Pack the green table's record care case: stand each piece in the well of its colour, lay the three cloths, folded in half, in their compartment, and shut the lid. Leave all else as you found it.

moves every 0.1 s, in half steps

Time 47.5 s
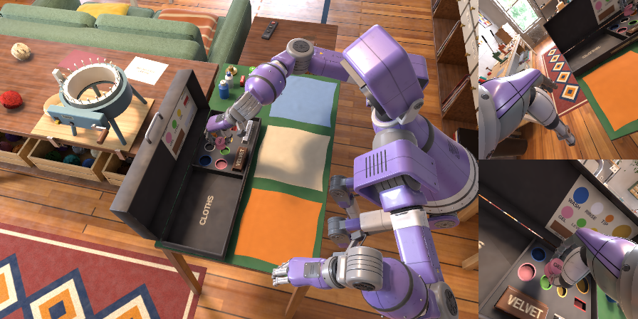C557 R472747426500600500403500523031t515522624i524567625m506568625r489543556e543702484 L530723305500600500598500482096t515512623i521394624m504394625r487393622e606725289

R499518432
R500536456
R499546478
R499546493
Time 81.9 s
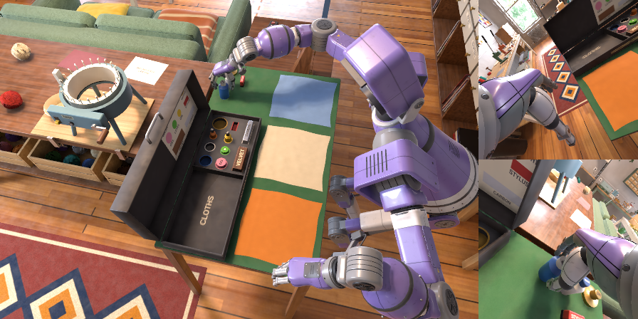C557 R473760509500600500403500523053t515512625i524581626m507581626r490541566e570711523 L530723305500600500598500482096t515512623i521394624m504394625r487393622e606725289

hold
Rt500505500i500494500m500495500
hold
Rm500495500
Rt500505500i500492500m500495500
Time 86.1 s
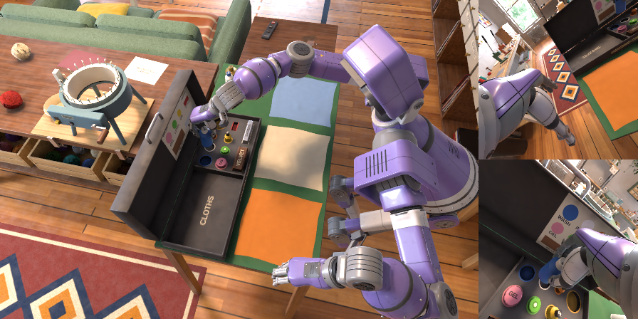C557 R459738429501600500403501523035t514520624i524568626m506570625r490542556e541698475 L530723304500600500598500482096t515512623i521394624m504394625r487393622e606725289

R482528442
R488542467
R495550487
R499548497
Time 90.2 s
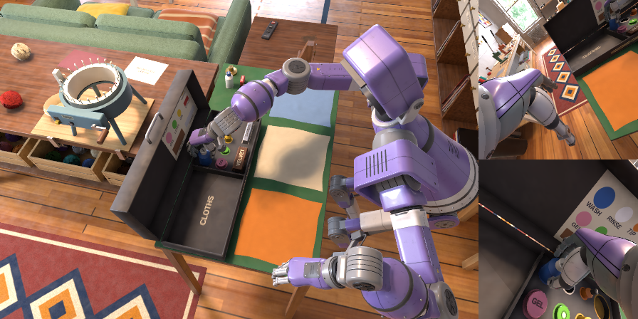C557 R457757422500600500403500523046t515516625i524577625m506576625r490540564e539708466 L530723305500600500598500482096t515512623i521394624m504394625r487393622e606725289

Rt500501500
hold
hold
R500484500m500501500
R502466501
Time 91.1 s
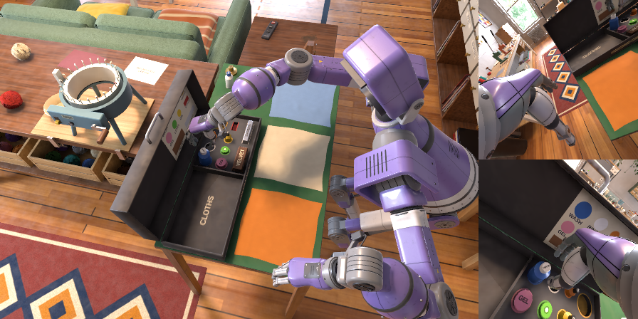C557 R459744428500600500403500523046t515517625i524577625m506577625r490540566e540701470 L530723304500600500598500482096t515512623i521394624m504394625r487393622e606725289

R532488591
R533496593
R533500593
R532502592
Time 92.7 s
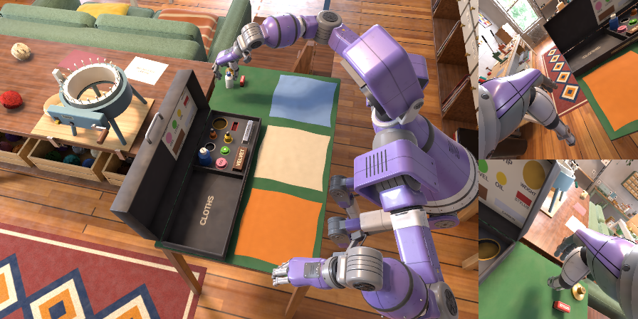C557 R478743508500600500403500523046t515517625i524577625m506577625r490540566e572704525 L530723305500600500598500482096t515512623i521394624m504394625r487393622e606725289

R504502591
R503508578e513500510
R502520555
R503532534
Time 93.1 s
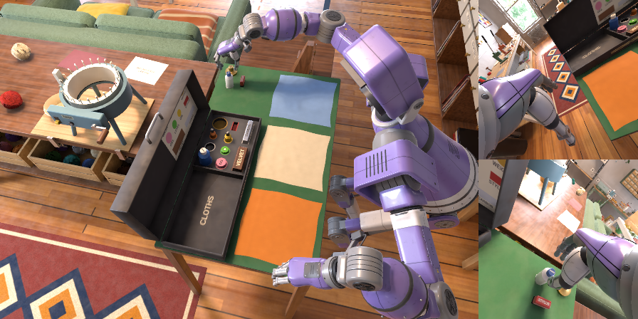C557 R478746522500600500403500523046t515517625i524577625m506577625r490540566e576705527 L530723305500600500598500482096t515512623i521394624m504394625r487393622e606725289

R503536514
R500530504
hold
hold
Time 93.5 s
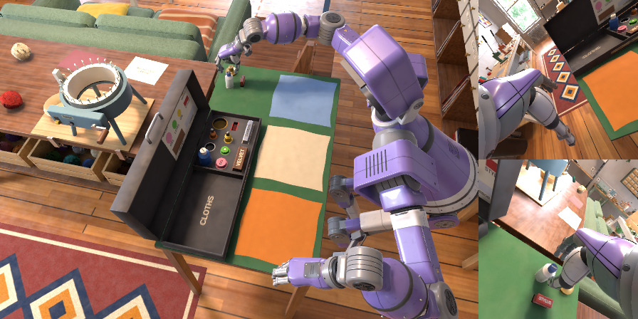C557 R479751524500600500403500523046t515517625i524577625m506577625r490540566e577708528 L530723305500600500598500482096t515512623i521394624m504394625r487393622e606725289

R501500498
hold
R500502500
R497510501
R497520501
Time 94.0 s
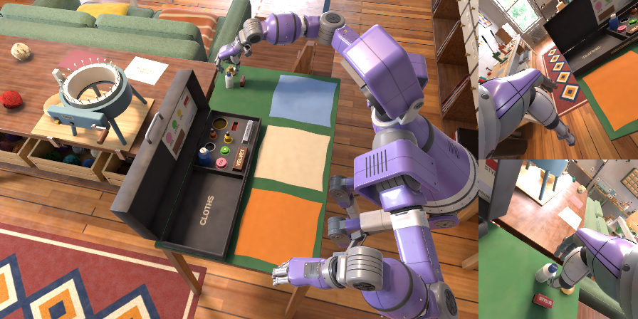C557 R478752524500600500403500523046t515517625i524577625m506577625r490540566e577708528 L530723305500600500598500482096t515512623i521394624m504394625r487393622e606725289

R498530499
R498534499
R497532501
R499528502501500498500
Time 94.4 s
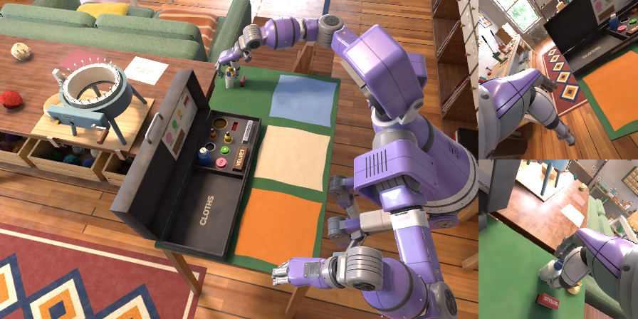C557 R478759524500600500403500523046t515517625i524577625m506577625r490540566e576711527 L530723305500600500598500482096t515512623i521394624m504394625r487393622e606725289

R499520502
R498514499
R498508499
R500504500
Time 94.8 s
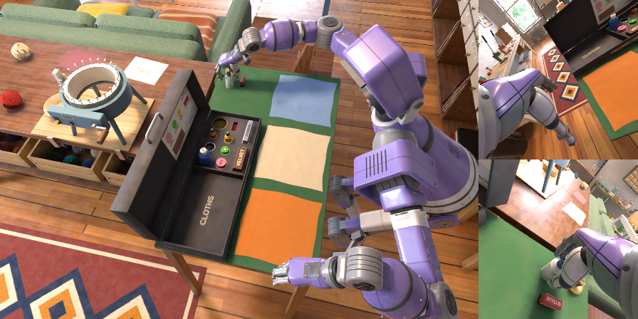C557 R478761524501600500403501523046t515517625i524577625m506577625r490540566e576712527 L530723305500600500598500482096t515512623i521394624m504394625r487393622e606725289

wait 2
Rt500503500i500498500m500497500
Rt500505500i500495500m500495500
Rt500505500m500495500
Rt500505500i500495500m500495500
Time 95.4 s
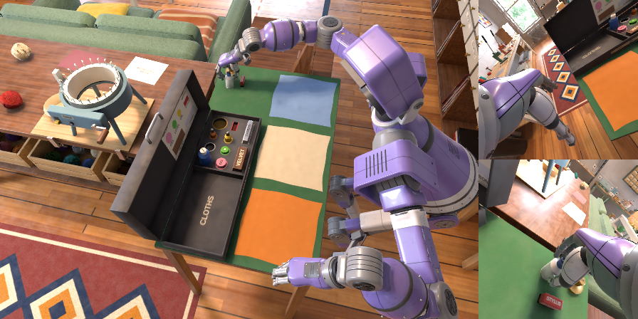C557 R478761524501600500403501523038t515521625i524573625m506573625r490540566e576712527 L530723305500600500598500482096t515512623i521394624m504394625r487393622e606725289

Rt500505500i500496500m500495500
Ri500496500m500495500
Rt500505500i500496500m500495500
Rt500500499i500496500m500499499
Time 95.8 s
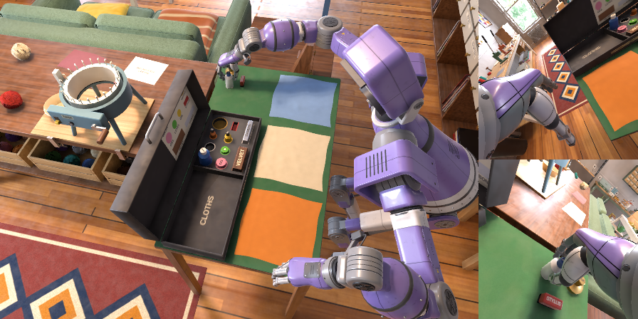C557 R478761524501600500403501523030t515524625i524569625m506568626r490540566e576712527 L530723305500600500598500482096t515512623i521394624m504394625r487393622e606725289

Rt500502499i499500500m500499499
Rt500508498i499498499m500496498
Rt501515497i499496499m500494498r500500497
Rt501513498
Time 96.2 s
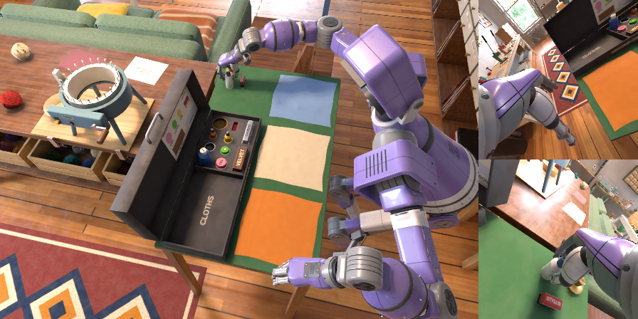C557 R478761524501600500403501523028t515525624i523569625m506568625r490540565e576712527 L530723305500600500598500482096t515512623i521394624m504394625r487393622e606725289

Ri500495499r500500497
Ri499494499r500500497
Rt501512497m500493498
Rr500500497
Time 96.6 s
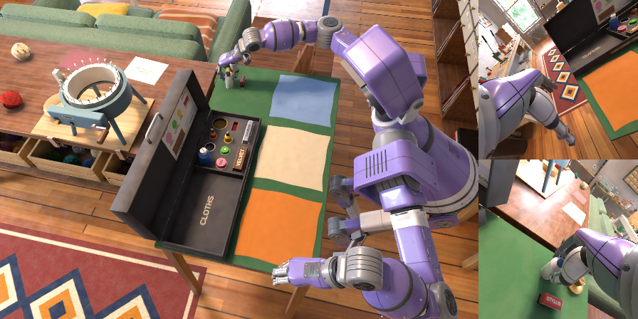C557 R478761524501600500403501523028t515526625i524568625m506568625r490540561e576712527 L530723305500600500598500482096t515512623i521394624m504394625r487393622e606725289

Rr500501497
R500498500t501513497
R500488500i500493498r500501497
R500476500m500493498r500501498
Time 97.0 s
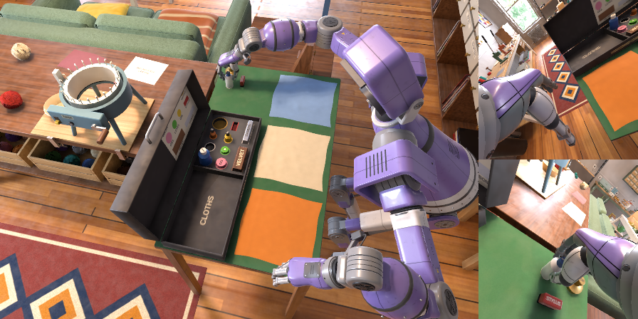C557 R478761524501600500403501523027t515526624i524568625m506568625r490541558e576711527 L530723305500600500598500482096t515512623i521394624m504394625r487393622e606725289

R500460500
R500446500t500514496r500501499
R500432500t501516496m500492498r500501499
R501424494
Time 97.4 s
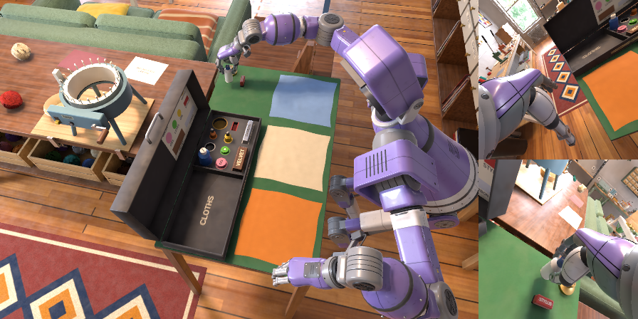C557 R478750524501600500403500523027t515526624i524568625m506568625r490542556e576708527 L530723305500600500598500482096t515512623i521394624m504394625r487393622e606725289

R498430469t501515496i498493498m500492497
R495446441
R495470417500500500500e486478487
R494490408
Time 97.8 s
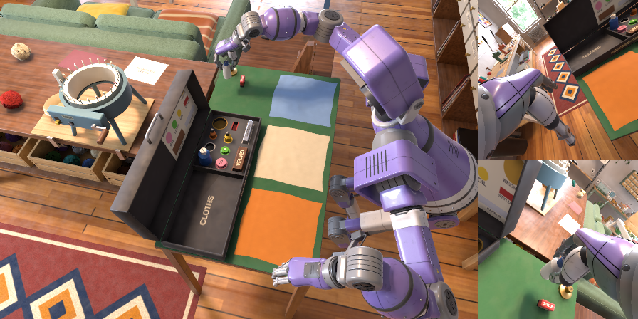C557 R477739513500600500403500523027t515526624i524568625m506567625r490543556e573703525 L530723305500600500598500482096t515512623i521394624m504394625r487393622e606725289

R495498402
R495500402
R494500404
R490500404
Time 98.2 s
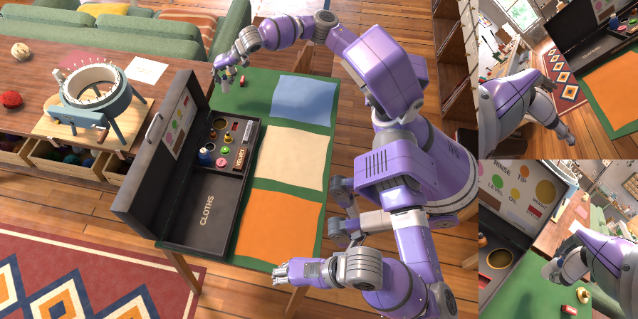C557 R476739493501600500403500523027t515526624i523568625m506567625r490543556e567701520 L530723305500600500598500482096t515512623i521394624m504394625r487393622e606725289

R486498402
R482498402499500502500
R479498403
R476500406e455486443
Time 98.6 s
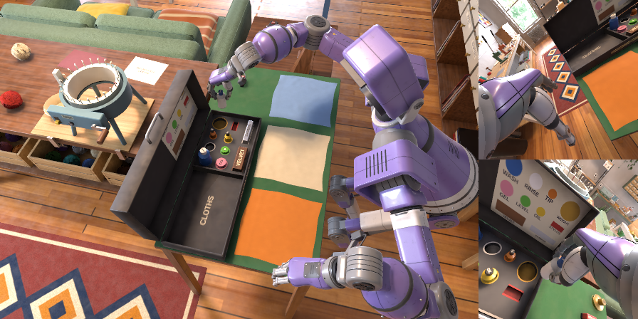C557 R473738472500600500403500523027t515526624i523568625m506567625r490543556e558700511 L530723305500600500598500482096t515512623i521394624m504394625r487393622e606725289

R470500408
R468500408
R468500408
R466500409
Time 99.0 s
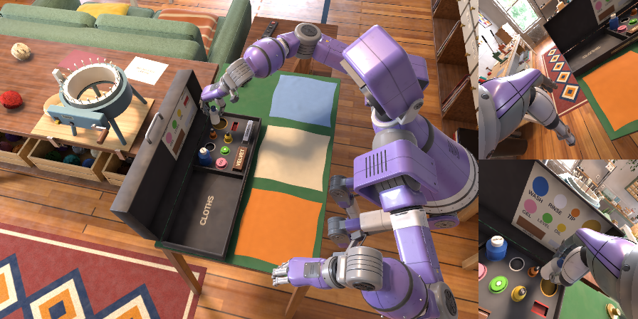C557 R466738453500600500403500523027t515526624i523568625m506567625r490543556e548698496 L530723305500600500598500482096t515512623i521394624m504394625r487393622e606725289

R469508416
R473522431
R483540455
R492552479
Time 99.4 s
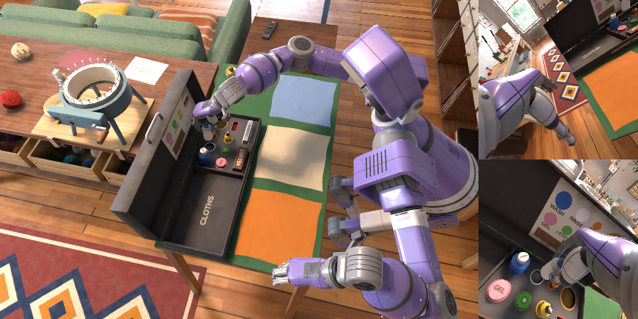C557 R461743438500600500403500523027t515526624i523568625m506567625r490543556e542700482 L530723304500600500598500482096t515512623i521394624m504394625r487393622e606725289

R498550495
R499544497
R500532500
R500524500
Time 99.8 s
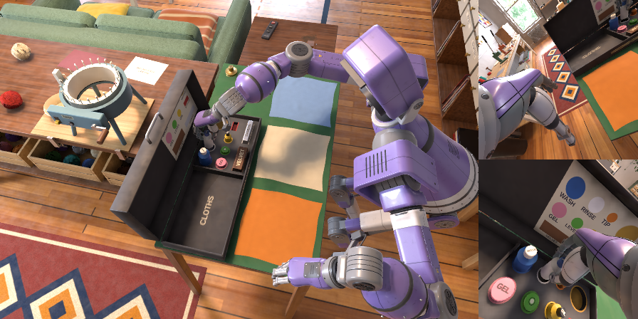C557 R461752438500600500403500523027t515526624i523568625m506567625r490543556e542704482 L530723305500600500598500482096t515512623i521394624m504394625r487393622e606725289

R499510502
hold
hold
hold
R502500501
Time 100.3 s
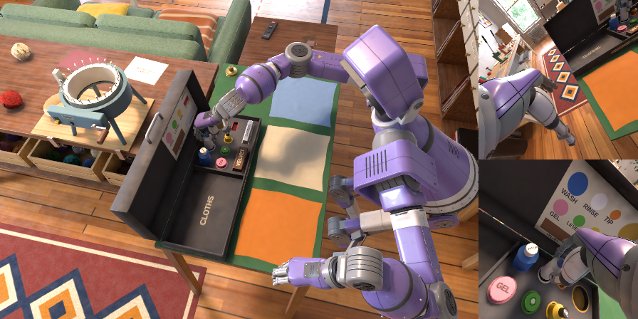C557 R460754438500600500403500523027t515526624i523568625m506567625r490543556e542705482 L530723305500600500598500482096t515512623i521394624m504394625r487393622e606725289

R504502502
R504504502
R502506501
R500506500
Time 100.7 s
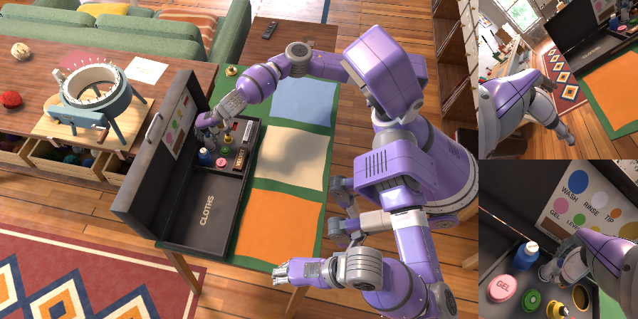C557 R461755438500600500403500523027t515526624i523568625m506567625r490543556e542705483 L530723305500600500598500482096t515512623i521394624m504394625r487393622e606725289

R500508500
R500508500
R500506500
R500506500
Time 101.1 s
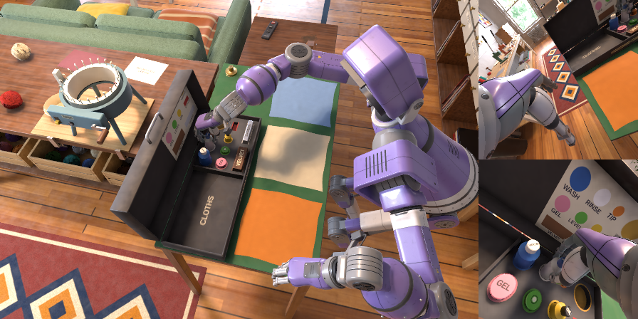C557 R461756438500600500403500523027t515526624i523568625m506567625r490543556e542706483 L530723305500600500598500482096t515512623i521394624m504394625r487393622e606725289

R500508500
R500508500
R500506500
R500506500
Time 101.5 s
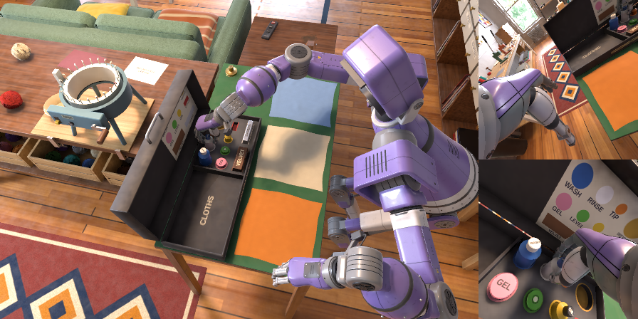C557 R461758438500600500403500523027t515526624i523568625m506567625r490543556e542707483 L530723305500600500598500482096t515512623i521394624m504394625r487393622e606725289

R500506500
R500506500
hold
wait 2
Rt500508498i500496499m500496499
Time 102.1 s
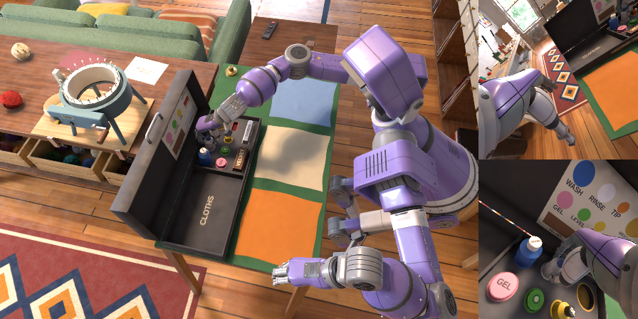C557 R461759438500600500403500523027t515526624i523568625m506567625r490543556e542708483 L530723305500600500598500482096t515512623i521394624m504394625r487393622e606725289

Rt500501500i500499500m500499500
Rt500499500i500501500m500501500
Rt500499500i500502500m500502500
Rt500499500i500503500m500502500
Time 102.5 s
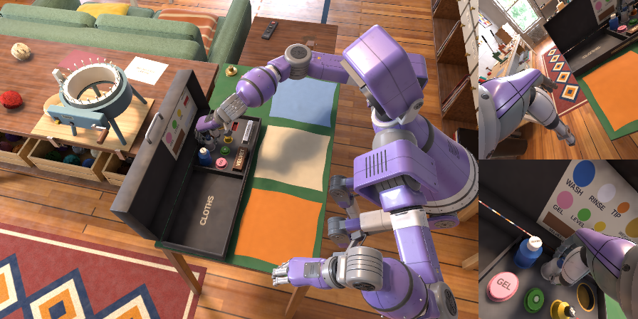C557 R461759438500600500403500523031t515524625i524569625m506569626r490543556e542708483 L530723305500600500598500482096t515512623i521394624m504394625r487393622e606725289

Rt500498500i500503500m500503500
Rt500496500i500504500m500504500r500499504
Rr500498506
Rr500497507
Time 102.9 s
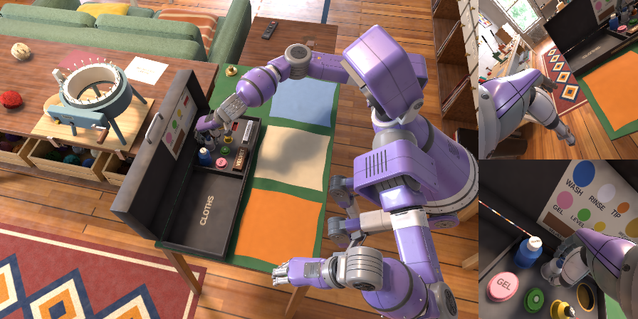C557 R461759438500600500403500523038t515520625i524574625m506573626r490542559e542708483 L530723305500600500598500482096t515512623i521394624m504394625r487393622e606725289

Rr500499506
hold
Rr500500503
hold
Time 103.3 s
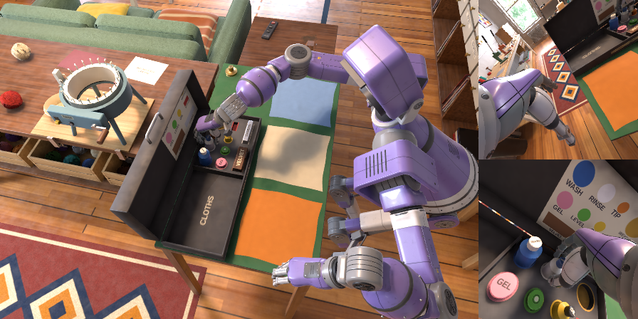C557 R461759438500600500403500523039t515520625i524574625m506574626r490540566e542708483 L530723305500600500598500482096t515512623i521394624m504394625r487393622e606725289

hold
R500484500
R500466500
R501444503
R504436511
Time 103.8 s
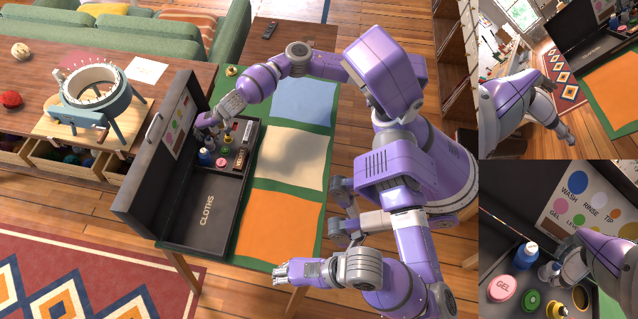C557 R461752438500600500403500523040t515520625i524574625m506574626r490540566e542705483 L530723305500600500598500482096t515512623i521394624m504394625r487393622e606725289

R514446537500498500500
R528468567
R533486584500496500500
R535494590
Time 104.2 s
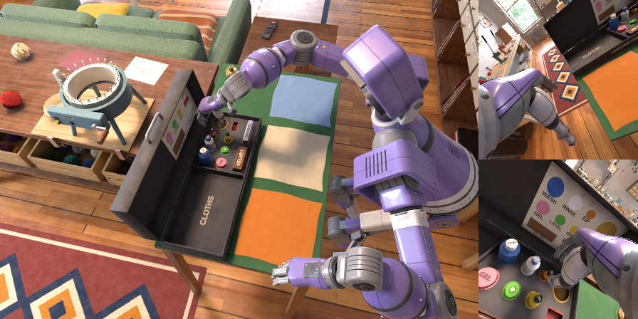C557 R466744450499600500402499521040t515520625i524574625m506574626r490540566e547701495 L530723305500600500598500482096t515512623i521394624m504394625r487393622e606725289

R535500590501496498500
R536500588
R536502592499498497500
R535502590498498499500
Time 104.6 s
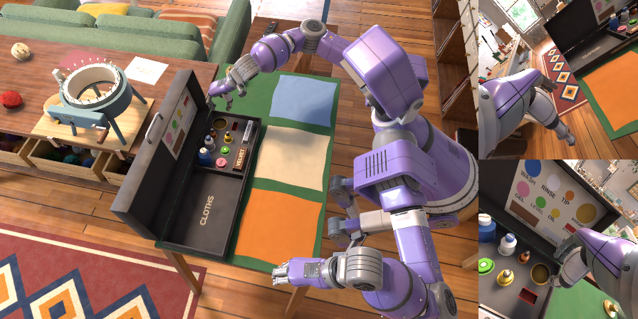C557 R473744469500600500402500519040t515520625i524574625m506574626r490540566e557702510 L530723305500600500598500482096t515512623i521394624m504394625r487393622e606725289

R532502591500498500500
R530500590
R530500590501498498500
R530500592
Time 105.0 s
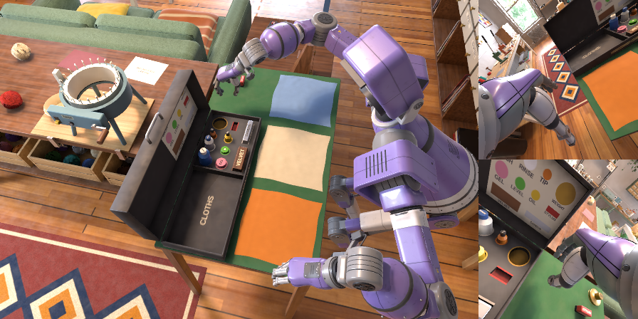C557 R480744487500600500402500518040t515520625i524574625m506574626r490540566e569703522 L530723305500600500598500482096t515512623i521394624m504394625r487393622e606725289

R529500593
R528500591
R527500593e554498530
R528500591e550500526
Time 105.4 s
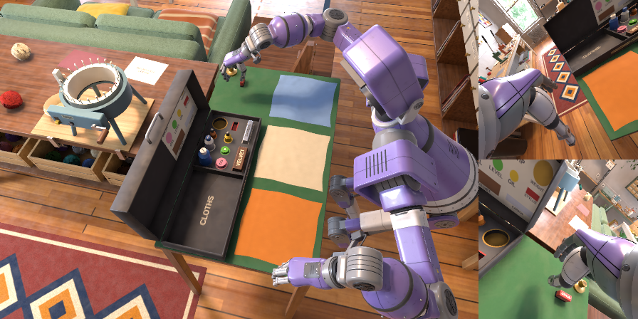C557 R486744507500600500402500518040t515520625i524574625m506574626r490540566e580705529 L530723305500600500598500482096t515512623i521394624m504394625r487393622e606725289

R527500593e547502523
R527510588
R519526567
R514552543
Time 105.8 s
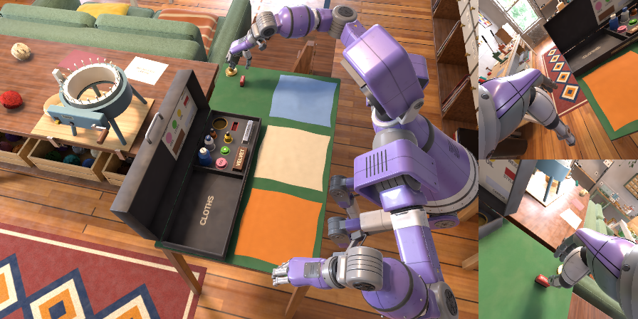C557 R491747524500600500402500518040t515520625i524574625m506574626r490540566e588706533 L530723305500600500598500482096t515512623i521394624m504394625r487393622e606725289

R506558520
R502550505
R500540500
R500530500
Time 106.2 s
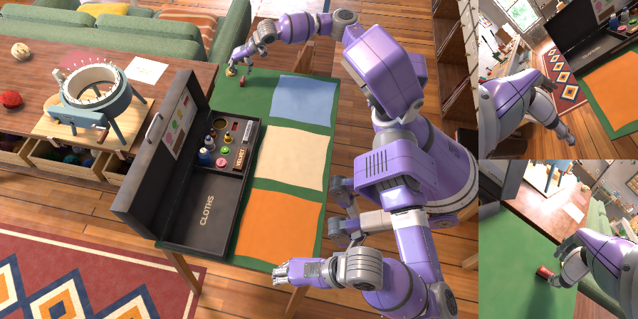C557 R492757527500600500402500518040t515520625i524574625m506574626r490540566e590710534 L530723305500600500598500482096t515512623i521394624m504394625r487393622e606725289

R500516500
hold
hold
hold
R500512500t500505500i500496500m500495500
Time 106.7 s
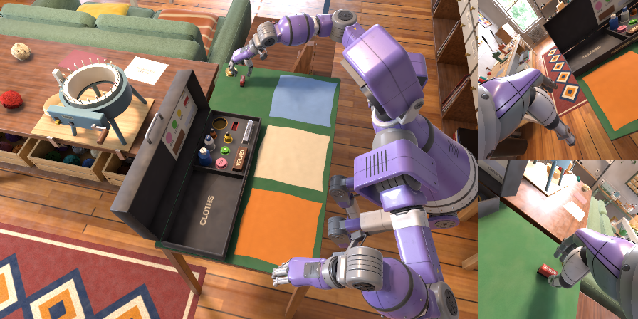C557 R492759527500600500402500518040t515520625i524574625m506574626r490540566e590710534 L530723305500600500598500482096t515512623i521394624m504394625r487393622e606725289

R498526499
R500534500i500496500
R501532498500502500500t500503499i500499500m500498499
R501526498t501508498i499497499m500496498r500500498
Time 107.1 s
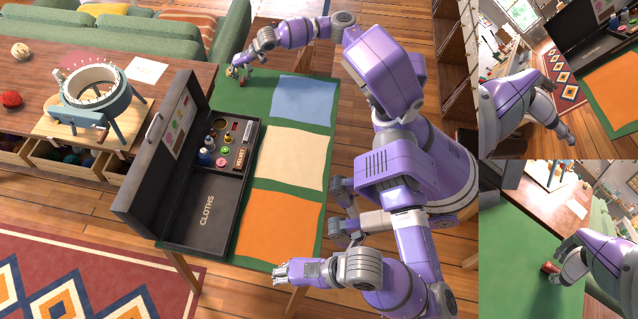C557 R492765527500600500402500518030t515524624i524570625m506569625r490540566e590712534 L530723305500600500598500482096t515512623i521394624m504394625r487393622e606725289

R501520498t500501500i500499500m500501500r500500501
R500510500t500498501m500501501r500500501
Rm500502501r500500501
hold
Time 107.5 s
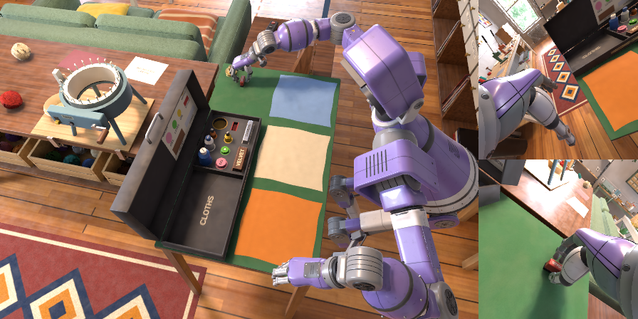C557 R492768527500600500402500519029t515525625i524569625m506569625r490540566e590713534 L530723305500600500598500482096t515512623i521394624m504394625r487393622e606725289

hold
Rt500504500i500498500m500497500
Rt500507500i500496500m500495500
Rm500495500
Rt500506500i500496500m500495500
Rt500505500i500496500m500495500
